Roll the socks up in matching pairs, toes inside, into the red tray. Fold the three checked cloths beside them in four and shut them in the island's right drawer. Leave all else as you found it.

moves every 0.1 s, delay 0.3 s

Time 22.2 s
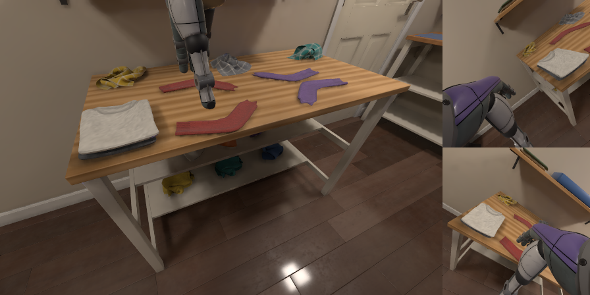C542 R492524310500600500468500595096t515488623i521606624m504606625r487607622e571498304 L389524273500600500532500405096t515512623i521394624m504394625r488393622e381523195 E481542

hold
R500501500 L500501500
Re501497500 Le501496496
hold
Re502494499 Le501491492
Re502494499 Le502491491
Re503491499 Le502489490
Re503492500 L500501500e502489490
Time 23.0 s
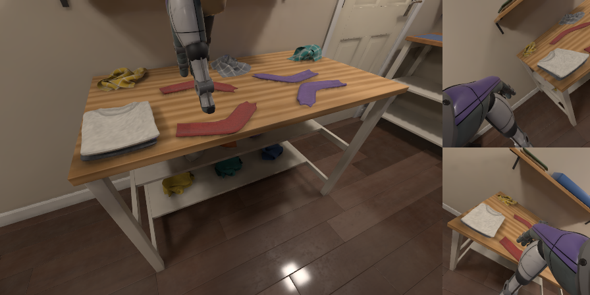C542 R492526311500600500468500595096t515488623i521606624m504606625r487607622e571499305 L389527274500600500533500405096t515512623i521394624m504394625r488393622e381523194 E481542

Re503491499 Le502487490
Re503491499 Le502486490
R500501500e503490499 Le502486490
Re502490500 Le502485490
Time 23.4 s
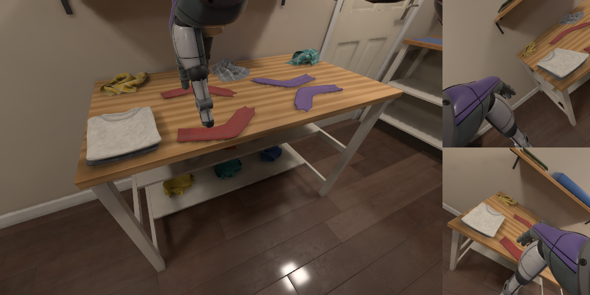C542 R491533312500600500468500595096t515488623i521606624m504606625r487607622e571502306 L388533276500600500532500405096t515512623i521394624m504394625r488393622e381525192 E481542

Re502489500 L500501500e502483489
Re502488499 Le503482489
Re502488499 Le503482490
Re502489499 Le502482491
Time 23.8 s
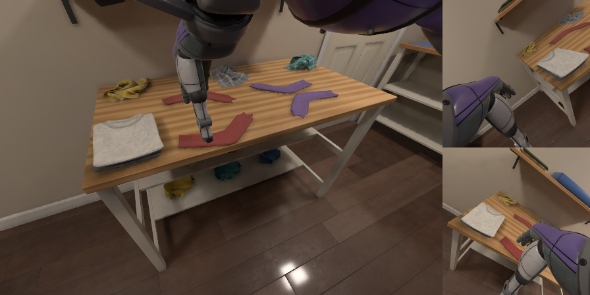C542 R491541314500600500468500595096t515488623i521606624m504606625r487607622e572506308 L388542278500600500532500405096t515512623i521394624m504394625r488393622e381527189 E481542

Re502489499 Le502482492
Re502489499 Le502482492
Re501489500 Le502482493
Re501489499 Le502482493
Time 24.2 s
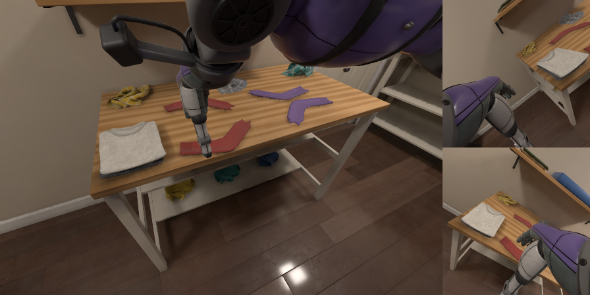C542 R490551316500600500468500595096t515488623i521606624m504606625r487607622e572510309 L387551280500600500532500405096t515512623i521394624m504394625r487393622e382529188 E481542

Re501489499 Le502482494
Re501489499 Le502482495
Re501489499 Le502481495
Re500489499 Le501482496
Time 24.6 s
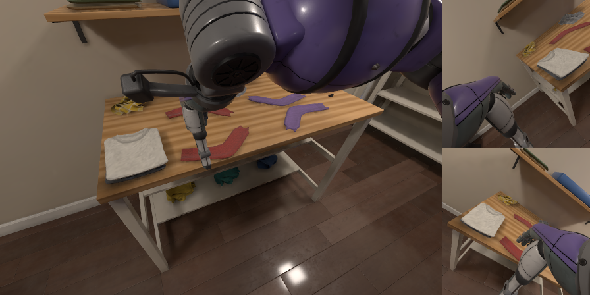C542 R489559318500600500468500595096t515488623i521606624m504606625r487607622e572514311 L386559282500600500532500405096t515512623i521394624m504394625r488393622e382530187 E481542

Re500489499 Le501482496
Re500488498 Le501482497
Re500488498 L500499500e501482497
Re500488498 Le501482498
